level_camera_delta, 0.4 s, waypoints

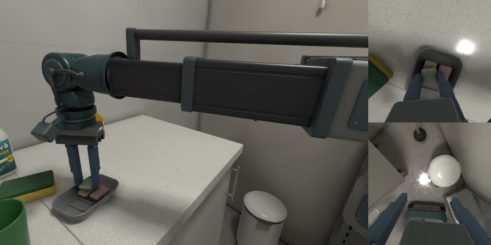R 428 273 894, 0 100 0, 98 0 19, 80. L -203 273 345, 0 100 1, 100 0 0, 27. Camera 1187, 2 33 94, 100 -6 0

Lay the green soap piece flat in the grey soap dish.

R500500500500500500500 L496500465499543500494
